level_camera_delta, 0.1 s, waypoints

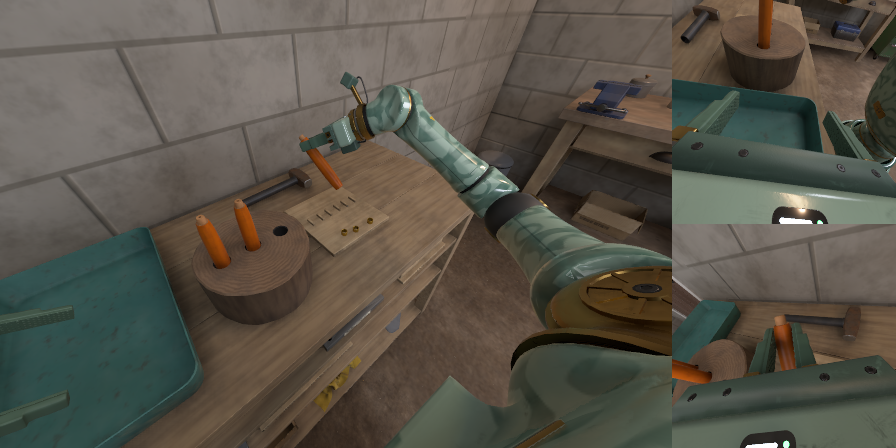R -63 246 536, -86 44 25, 34 14 93, 21. L -339 316 108, 73 42 53, 58 3 -82, 110. Base. Head -36 43. Camera 464, 0 68 73, 100 0 0

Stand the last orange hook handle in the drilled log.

R494489486504495509492 L499500500 B500500500
